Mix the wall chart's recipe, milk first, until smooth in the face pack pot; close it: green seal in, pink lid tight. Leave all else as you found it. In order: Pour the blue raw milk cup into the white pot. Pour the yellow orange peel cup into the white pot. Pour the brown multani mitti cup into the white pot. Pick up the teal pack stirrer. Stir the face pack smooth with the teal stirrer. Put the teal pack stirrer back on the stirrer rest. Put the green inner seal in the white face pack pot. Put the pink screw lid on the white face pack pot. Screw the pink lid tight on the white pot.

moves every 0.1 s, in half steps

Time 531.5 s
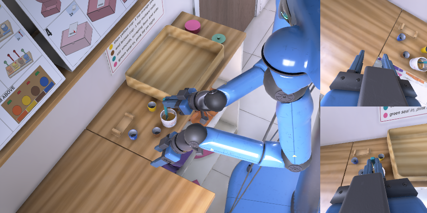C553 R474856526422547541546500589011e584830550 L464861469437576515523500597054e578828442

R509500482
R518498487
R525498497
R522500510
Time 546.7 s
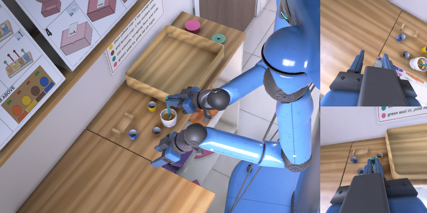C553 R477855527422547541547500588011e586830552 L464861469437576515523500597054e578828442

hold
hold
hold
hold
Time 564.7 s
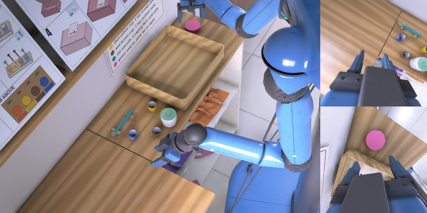C553 R505864647496600502600504507088e558819583 L464861469437576515523500597054e578828442

R517562568495528492500
R511548551496518494500
R507532533499512497500
R504518517501506498500
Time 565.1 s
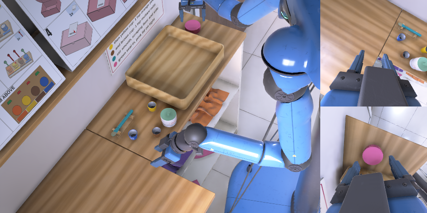C553 R507874657500600500600500494088e555814592 L464861469437576515523500597054e578828442

hold
hold
hold
hold
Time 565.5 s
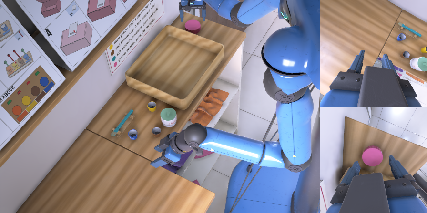C553 R508874657500600500600500494088e555813593 L464861469437576515523500597054e578828442

hold
R500508500
R498518499
R496530499
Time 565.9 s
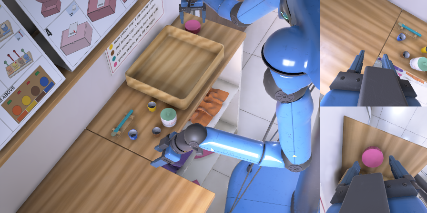C553 R507877657500600500600500494088e554813593 L464861469437576515523500597054e578828442

R494538498
R497536497
R498528499
R500516500
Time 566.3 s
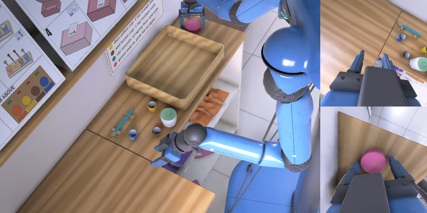C553 R507884657500600500600500494088e553812594 L464861469437576515523500597054e578828442

R500508500
hold
hold
R500500500
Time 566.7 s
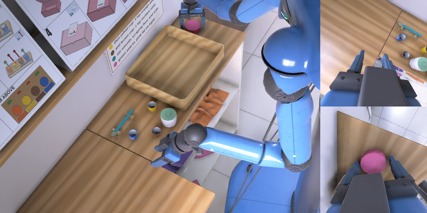C553 R507885657500600500600500494088e553812594 L464861469437576515523500597054e578828442

hold
R500500500500500500460
R500498500500500500460
R500498500500500500460
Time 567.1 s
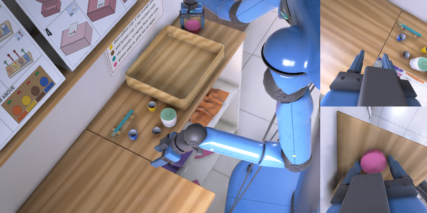C553 R507885657500600500600500494075e553812594 L464861469437576515523500597054e578828442

R500500500500500500460
R500500500500500500460
R500500500500500500490
R500498500500500500490
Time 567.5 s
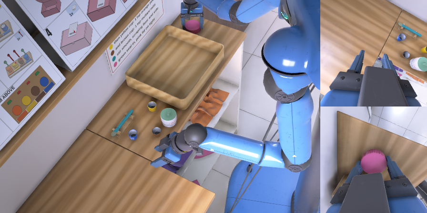C553 R507885657500600500600500494071e553812594 L464861469437576515523500597054e578828442

R499482497503500503490
R498464495508496507500
R494446487516476508500
R489432479522454510500
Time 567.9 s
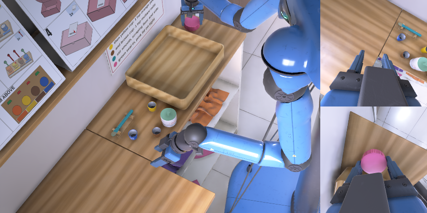C553 R505876655494599508600505507071e557817588 L464861469437576515523500597054e578828442

R483426466522442509500
R483428455523438507500
R481432444521434506500
R480432435519434505500
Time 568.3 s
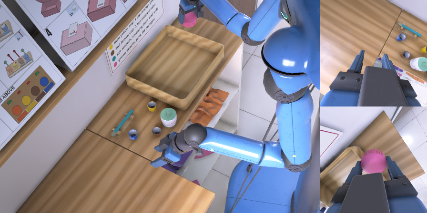C553 R502860644481596519585506553071e563823576 L464861469437576515523500597054e578828442

R477434425519434505500
R478438417518434505500
R476442410516434504500
R476448405513434505500
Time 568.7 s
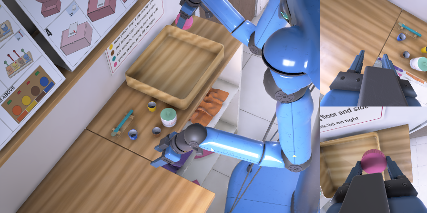C553 R497847626468593520549498587071e568827567 L464861469437576515523500597054e578828442

R475454403513434505500
R476460399511434504500
R476466395509436504500
R475472392509436504500
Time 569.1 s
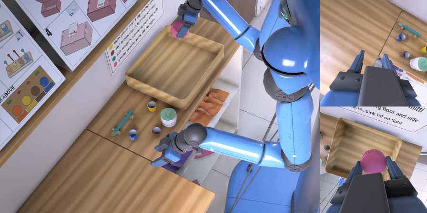C553 R492838604458590510503491600071e572828560 L464861469437576515523500597054e578828442

R475478392507434503500
R475486390506434502500
R476494388504434500500
R476500388504434500500
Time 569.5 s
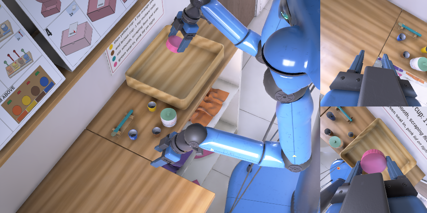C553 R487836580456590493456485589071e573829557 L464861469437576515523500597054e578828442

R476506388503434499500
R475514390501432498500
R475522390500432496500
R477530393500432494500
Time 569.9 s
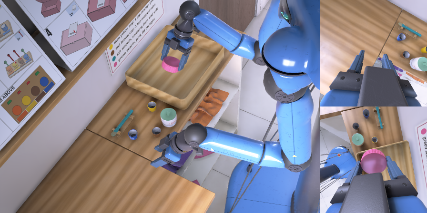C553 R482839556467591475418486556071e569828555 L464861469437576515523500597054e578828442

R477538397500432494500
R479546402498432493500
R481556409497432490500
R482562418496434488500
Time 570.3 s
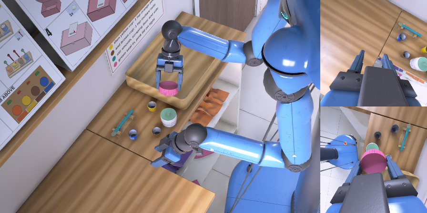C553 R478851535490592463401492509071e560826553 L464861469437576515523500597054e578828442

R488562436497440486500
R494558455498450489500
R497544475498466493500
R500528489499480497500
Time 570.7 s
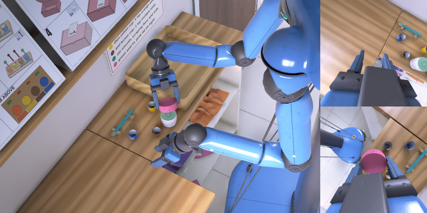C553 R476862527509592461403500476071e550823551 L463861469437576515523500597054e578828442

R501514498498490499500
hold
hold
hold
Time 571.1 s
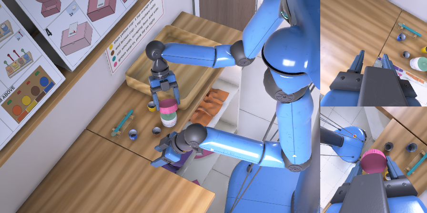C553 R476863527510591461404500473071e549822551 L464861469437576515523500597054e578828442

hold
hold
R499504502506500500500
R498510506512500502500
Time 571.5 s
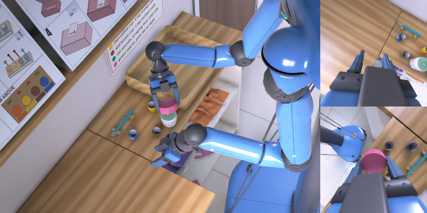C553 R476864527510593463404500473071e549822550 L464861469437576515523500597054e578828442

R495518509518500505500
R494526511523500507500
R494528511519500505500
R495528507514500503500
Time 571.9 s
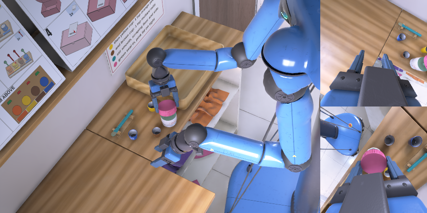C553 R475868529507597475404500473071e550822548 L464861469437576515523500597054e578828442

R499524502
R502516494
R504508491
R502502488501500503500
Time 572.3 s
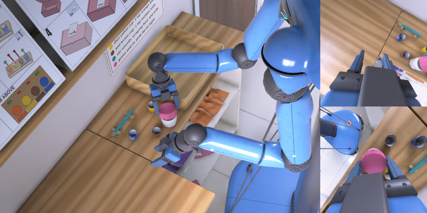C553 R475872528506597478404501473071e550823548 L464861469437576515523500597054e578828442

R502500490506500502500
R504502491512500502500
R503504493518500505500
R502508494521500506500
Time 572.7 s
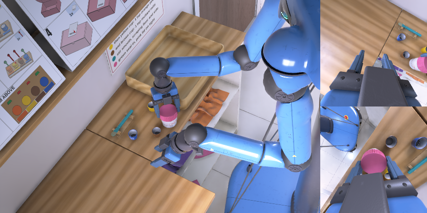C553 R475873526503599489404500473071e552823546 L464861469437576515523500597054e578828442

R501508496521500506500
R501508498519500505500
R500508500
R500508500
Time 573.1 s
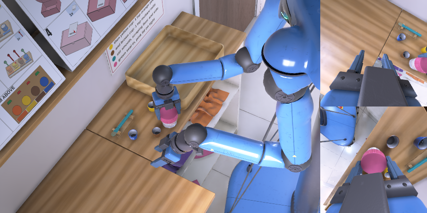C553 R476875526500600500404500473071e553823543 L464861469437576515523500597054e578828442

hold
hold
hold
R499508502
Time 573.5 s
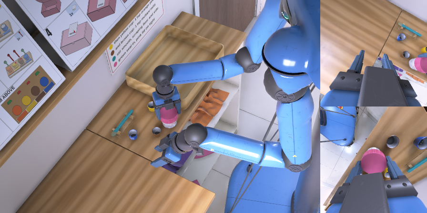C553 R476875526500600500404500473071e553823543 L464861469437576515523500597054e578828442

R499510502500504500500
R499510502500528500500
R499510504501556498500
R499510502501582498500
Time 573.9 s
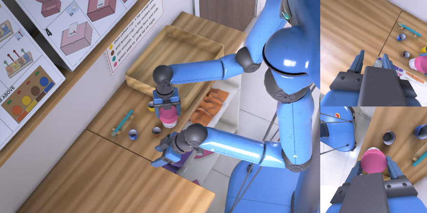C553 R476875526500600500400500502071e553823543 L464861469437576515523500597054e578828442

R499512502500600500500
R499512502500608500500
R499512502501608498500
R499512502500608500500
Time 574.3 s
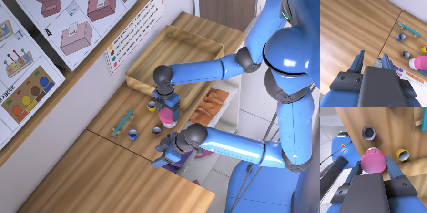C553 R476875526500600500431500573071e553823543 L464861469437576515523500597054e578828442

R499512502500608500500
R499512504498608499500
R499512504500610500500
R499512502500610500500
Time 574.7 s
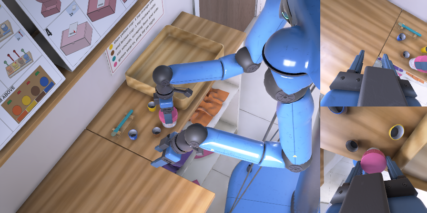C553 R475875526500600500506500600071e553823543 L464861469437576515523500597054e578828442

R500512500498608499500
R499512502498608499500
R499512502500610500500
R499512502500610500500
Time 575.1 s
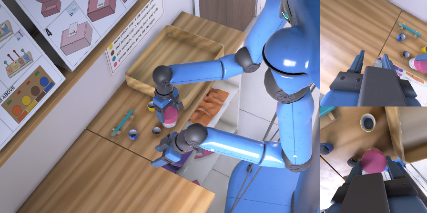C553 R475876526500600500577500564071e553823543 L464861469437576515523500597054e578828442

R499512502500608500500
R499512502500608500500
R499512502500604500500
R499512502500586500500
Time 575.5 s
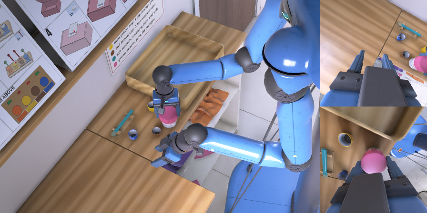C553 R475876526500600500600500492071e553823543 L464861469437576515523500597054e578828442

R499510502500562500500
R499506502500534500500
R499502502
R500500500
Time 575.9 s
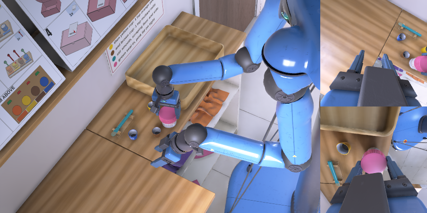C553 R475876526500600500596500471071e553823544 L464861469437576515523500597054e578828442

hold
hold
R501500503499500502515
hold
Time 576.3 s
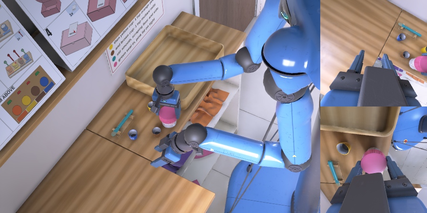C553 R475876526500600500596500471071e553824544 L464861469437576515523500597054e578828442

hold
R500500500
hold
hold
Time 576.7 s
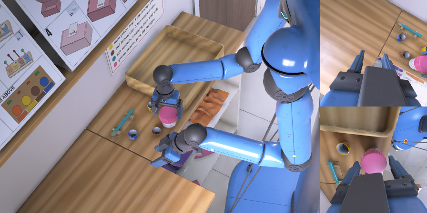C553 R475876526500600500596500471086e553824544 L464861469437576515523500597054e578828442

R500500500500496500500
R500500500500476500500
R500500500500452500500
R500500500500426500500
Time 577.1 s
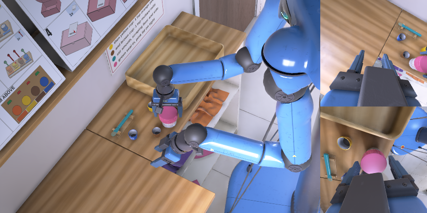C553 R475876526500600500600500497086e553824544 L464861469437576515523500597054e578828442

R500500500500408500500
R500500500500402500500
R500500500500402500500
R500498500500402500500
